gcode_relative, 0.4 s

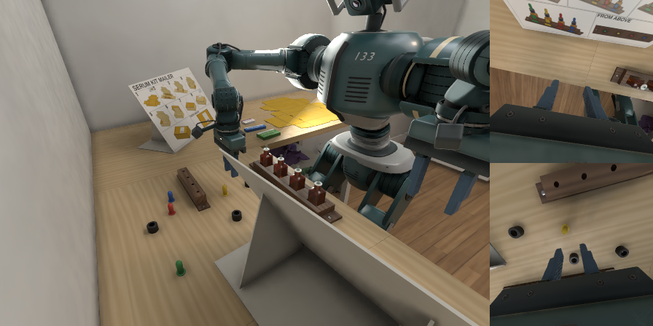R 446 -78 74, 0 0 -100, 0 -100 0, 32. L 292 362 194, 1 0 -100, 0 -100 0, 47. Base. Camera 708 501 454, -41 -77 -49, -87 49 -4

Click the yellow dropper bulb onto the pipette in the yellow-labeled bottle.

T1 G91 G1 X28.1 Y7.5 Z-14.9 A0.0 B0.2 C0.0 S32.5
